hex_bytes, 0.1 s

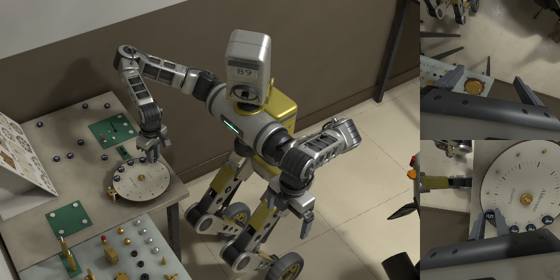R -187 1409 1331, 0 100 0, -58 0 -82, 22. L 206 1135 859, 0 100 0, 62 0 -78, 110. Base. Camera 1469, 1 70 71, 100 -1 0

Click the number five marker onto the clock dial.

800801827800800800FFF800800800800800800000800800800
